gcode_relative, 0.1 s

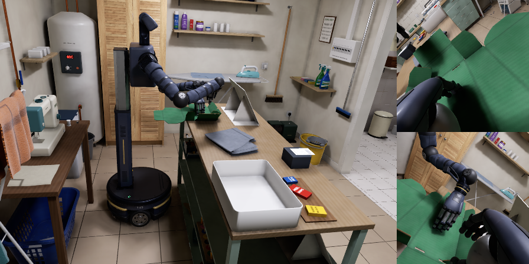R 493 -161 169, -5 21 -98, 7 98 21, 45, tips 15 17 124, 21 77 125, 4 77 125, -12 77 122, -28 79 109. L 451 24 14, 2 -4 -100, -2 100 -4, 96, tips 15 15 122, 21 -106 124, 4 -106 125, -13 -107 122, -28 -104 102. Base. Camera 2 -2078 769, 20 90 -40, 98 -19 7

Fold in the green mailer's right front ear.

T1 G91 G1 X0.0 Y0.0 Z0.0 A0.0 B0.0 C0.0 S66.5
T1 M100 (thumb) 0.0 -8.6 0.0
T1 M100 (index) 0.0 8.4 0.0
T1 M100 (middle) 0.0 8.1 0.0
T1 M100 (ring) 0.0 7.6 0.0
T1 M100 (little) 0.0 6.6 -0.5
T2 G91 G1 X0.0 Y0.1 Z10.5 A0.0 B0.0 C0.0 S89.7
T2 M100 (thumb) 0.1 1.4 0.0
